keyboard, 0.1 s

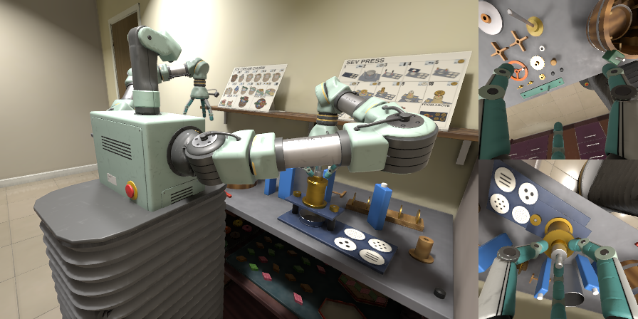R 263 223 654, 0 100 0, -68 0 73, 38, tips 0 -27 146, 24 13 147, -23 14 146. L -200 118 1158, 0 100 0, 80 0 -60, 142, tips 0 82 147, 71 -41 147, -71 -41 147. Base. Camera 1213, 1 28 96, 100 -4 0

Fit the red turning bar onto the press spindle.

R> a1 r12 w1 z15
